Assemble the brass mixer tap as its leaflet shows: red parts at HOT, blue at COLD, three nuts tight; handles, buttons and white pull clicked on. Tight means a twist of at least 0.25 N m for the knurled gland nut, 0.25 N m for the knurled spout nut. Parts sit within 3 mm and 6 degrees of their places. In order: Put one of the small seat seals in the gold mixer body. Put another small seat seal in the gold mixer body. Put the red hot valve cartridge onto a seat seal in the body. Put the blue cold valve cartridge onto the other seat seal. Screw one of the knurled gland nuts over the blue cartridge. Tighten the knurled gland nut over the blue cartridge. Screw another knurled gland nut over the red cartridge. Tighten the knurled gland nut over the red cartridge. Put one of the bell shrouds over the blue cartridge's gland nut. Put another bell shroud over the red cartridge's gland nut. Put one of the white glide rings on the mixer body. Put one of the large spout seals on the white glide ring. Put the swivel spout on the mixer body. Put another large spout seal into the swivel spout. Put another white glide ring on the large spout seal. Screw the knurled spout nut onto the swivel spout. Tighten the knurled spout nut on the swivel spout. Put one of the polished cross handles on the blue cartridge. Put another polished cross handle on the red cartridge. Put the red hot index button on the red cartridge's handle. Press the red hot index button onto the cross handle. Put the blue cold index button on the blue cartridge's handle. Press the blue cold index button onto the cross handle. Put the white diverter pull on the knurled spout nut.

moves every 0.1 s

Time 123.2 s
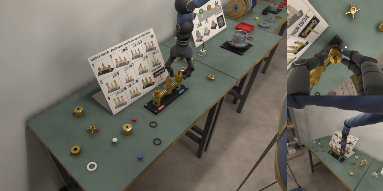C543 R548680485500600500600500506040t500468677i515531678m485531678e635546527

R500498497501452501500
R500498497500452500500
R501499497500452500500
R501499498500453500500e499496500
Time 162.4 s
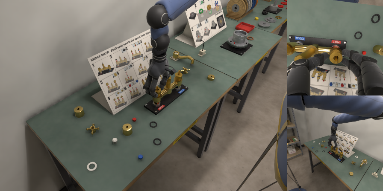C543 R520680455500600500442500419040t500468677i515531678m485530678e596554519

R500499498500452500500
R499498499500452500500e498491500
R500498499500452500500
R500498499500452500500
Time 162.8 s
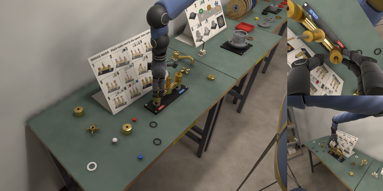C543 R519680455500600500511500401040t500468677i515531678m485531678e595550518

R499499498500452501500
R499499498500452501500e497491499
R500499498501452500500
R499498498501452500500e495490499
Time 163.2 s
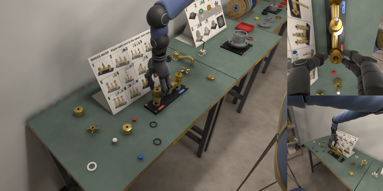C543 R519680455500600500575500434040t500468677i515531678m485531678e593546518

R500498498500452501500
R500498498500452500500e499492500
R500499498500452500500
R500498498501452500500e495490498
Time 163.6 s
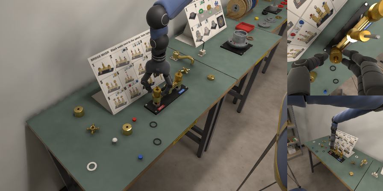C543 R519680454500600500600500502040t500468677i515531678m485531678e591542517

R500498498501452501500
R500499498500452501500e498491499
R501499498500452500500
R501498498500452500500
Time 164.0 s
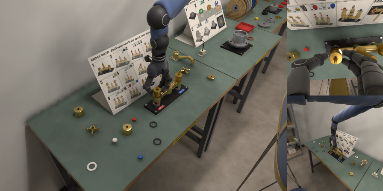C543 R519680454500600500573500568040t500468677i515531678m485531678e588538516

R501498498500452500500e495490497
R501498498501452500500
R500499497500452501500
R501499498500454500500e502501501
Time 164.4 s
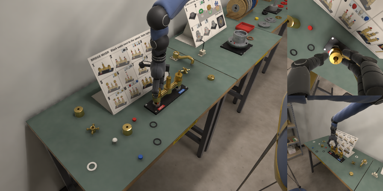C543 R519680454500600500509500600040t500468677i515531678m485531678e586533514

R502498499500459500500e504507502
R502498498500470500500
R501498498500485500500
R500499498
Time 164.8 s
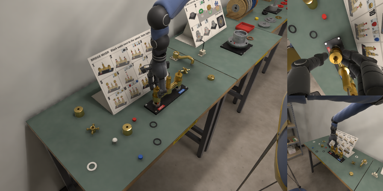C543 R519680454500600500464500593040t500468677i515531678m485531678e586534515

hold
hold
hold
hold
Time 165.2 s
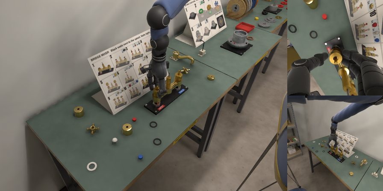C543 R519680454500600500464500593040t500468677i515531678m485531678e586534515

R502498499
hold
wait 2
Rt500505500i500494500m500495500
hold
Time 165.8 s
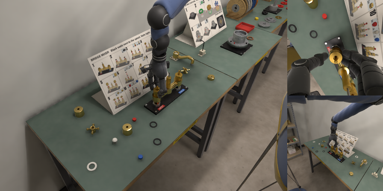C543 R519680454500600500464500593039t500469677i515530679m485530678e587534515

Rt500505500i500494500m500495500
R500498498500501500500t500501500i500499500m500499500
R500498498500503500500t500507498i500494498m500494499
R501499498500506500500t500513496i500489497m500490497
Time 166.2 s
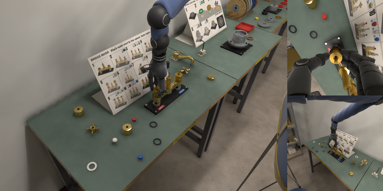C543 R519680454500600500466500594031t500473676i515526678m485526678e587534515

R501499499501516500500i500489497
R500499499501527500500t500512496m500489497
R500499499500537500500t500511496i500491497m500491497
R500498499500544500500
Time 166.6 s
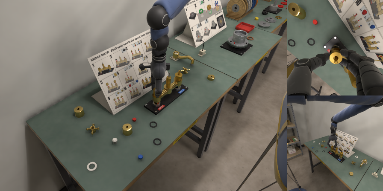C543 R519680454500600500503500600028t500474676i515524678m485525678e588537516

R501499499500547500500t500512496i500490497m500490497e506509503
R501499499500547500500t500513496m500489497
R501498500500547500500m500490497
R501498500500547500500
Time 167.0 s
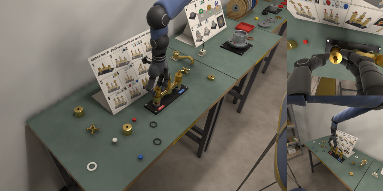C543 R519680454500600500568500573027t500474676i515523678m485525678e590541517

R501499499500547500500e505510503
R501499499500547500500
R501499499500547500500t500512496i500492497m500491497
R502499500500547499500e505509502
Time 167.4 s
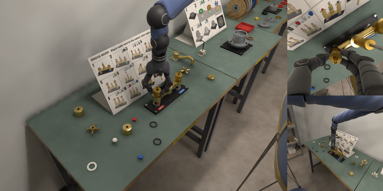C543 R519680454499600500598500519027t500474676i515523678m485524678e593546518

R502498500500547499500
R501498499500548500500
R502499499500548500500e506509502
R502498499500547500500
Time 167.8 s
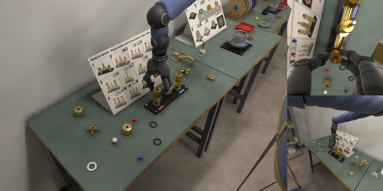C543 R519680455499600500581500442027t500474676i515523678m485524678e595549518

R502499499500546499500
R502499499500547499500e505508502
R502498499500547500500t500513496i500492498
R502498499500547500500
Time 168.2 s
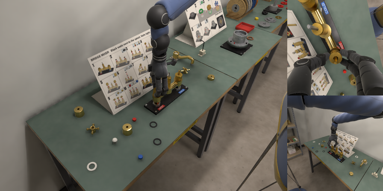C543 R519680455500600500532500405027t500474676i515523678m485525678e596553519

R502499499499547500500e505507501
R502499498499547500500
R502498498500547499500
R501499498500547499500
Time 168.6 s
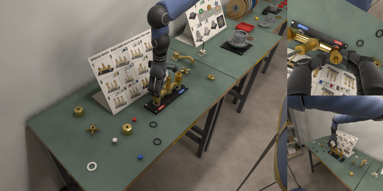C543 R520680455500600500454500411027t500475676i515524678m485526678e598556519

R501499498500547500500e505508501
R501498498500547500500t500510496
R501499498500547500500e503507500
R501499498500547500500t500510497
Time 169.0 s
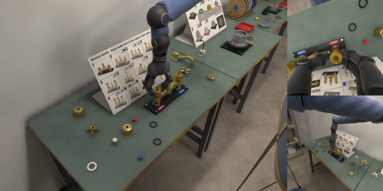C543 R520680454500600500407500464027t500475676i515524678m485526678e599559519

R500499498500543500500e500495501
R500499498500536500500t500511497i500490497m500489497e496488500
R500498499500524500500
R500498499500511500500
